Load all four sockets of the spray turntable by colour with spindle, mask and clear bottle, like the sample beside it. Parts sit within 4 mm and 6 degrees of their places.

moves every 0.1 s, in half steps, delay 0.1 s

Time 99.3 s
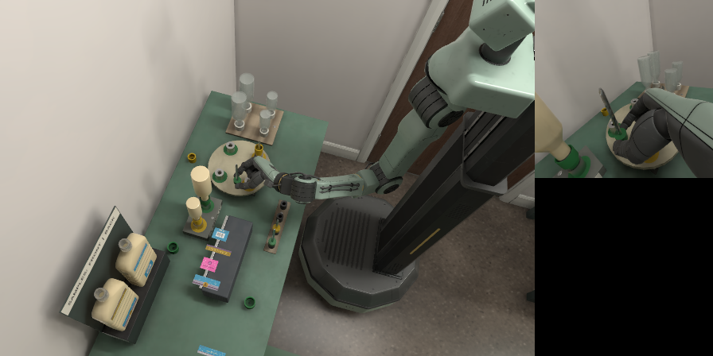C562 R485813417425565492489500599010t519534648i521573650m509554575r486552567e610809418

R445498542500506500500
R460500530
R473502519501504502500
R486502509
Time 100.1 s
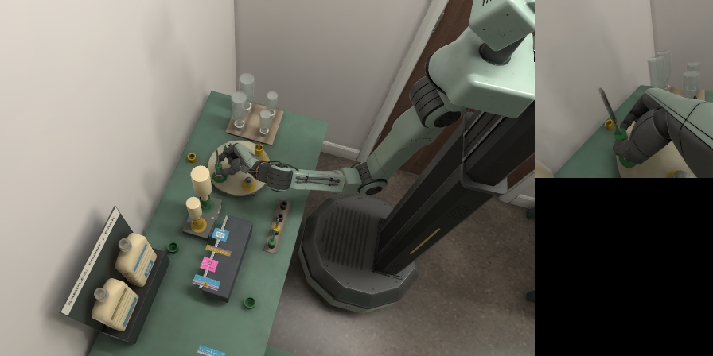C562 R470813428424565496495500600010t519534648i521573650m509554575r486552567e598808417

R502512499497500499500
R500514500
R500516500
R500520500t503516496
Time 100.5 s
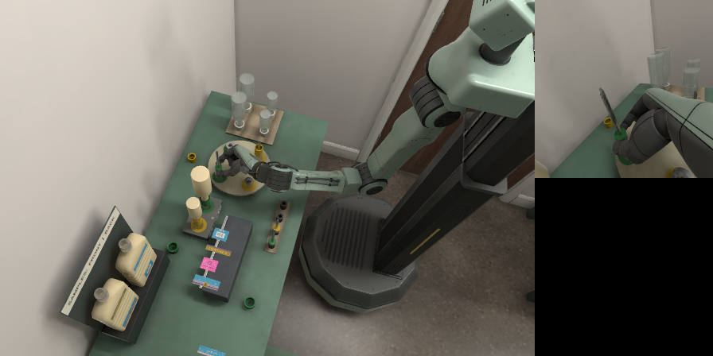C562 R470816428424565496495501600010t519534648i521573650m509554575r486552567e598808417

R500522500
R500522500
R500520500
R500516500
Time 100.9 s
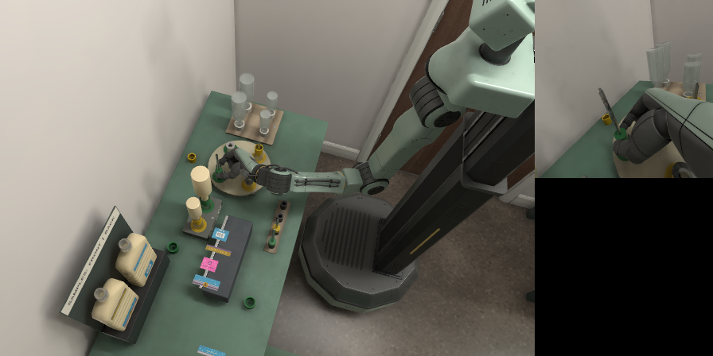C562 R470821428424565496495501600010t519534648i521573650m509554575r486552567e599808417

R502512499
hold
R500506500
hold
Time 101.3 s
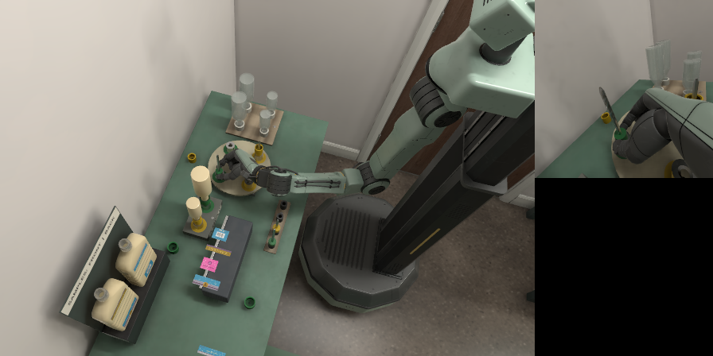C562 R470822428424565496495501600010t520534648i521573650m509554575r486552567e600808417

hold
Rt502512497i502489496
R500504500t501504499i501496499
Rt500499500i500501500
hold
Rt500499500
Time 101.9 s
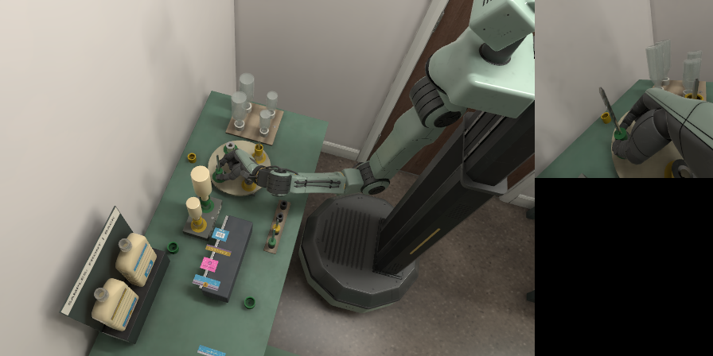C562 R470822428424565496495501600013t520533649i521575651m509554575r486552567e600808417

Rt500499500i500501500
Rt500497500i499503500
Rt499493500i498509500m500498503r500498503
Rt499492500i498512499m500499505r501497507
Rt500496500i499508499m500499510r501497508
Ri500502500m499500510r501498508
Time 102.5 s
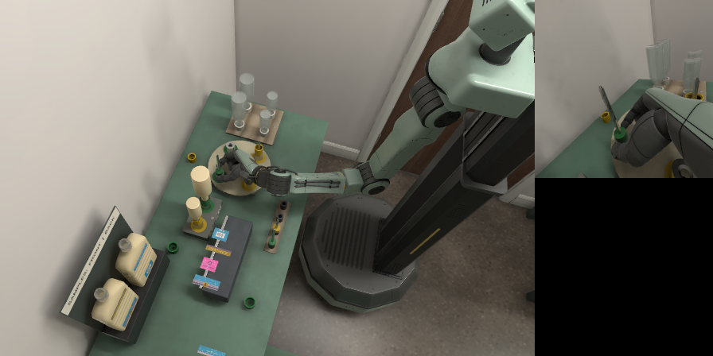C562 R470823428424565496495501600022t519526649i520583650m509553578r486550570e600808417

R503498501t500499500i500501500
R515492501t500496500i500504500r500500503
R528484500t500493500i500507500m500500502r500500502
R532482495500498500500t500493500i500507500m500500502
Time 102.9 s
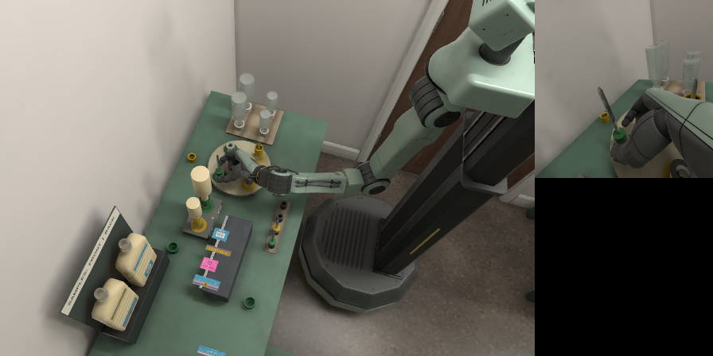C562 R472822428424565496495501600027t519524649i520588650m508552588r487548578e601808418

R529482485t500496500
R522484462500496500500
R516482441500492500500
R516478422500488500500
